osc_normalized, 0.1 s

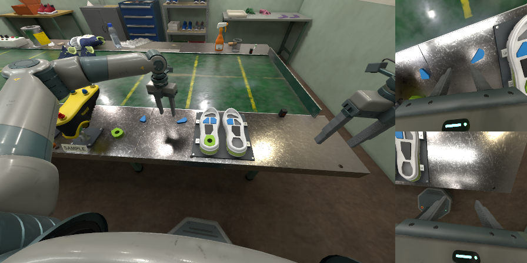R 440 -393 207, 0 0 -100, 0 -100 0, 88. L 637 243 77, 0 0 -100, -11 -99 0, 57. Base. Head 8 49. Camera 132 10 547, 64 9 -76, 14 -99 0

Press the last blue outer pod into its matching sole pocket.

[0.000, 0.000, 0.000, 0.000, 0.000, 0.000, -0.37, -0.013, 0.177, -0.002, -0.010, -0.001, -0.030, 0.11, 0.000, 0.000, 0.000, 0.000, 0.000]
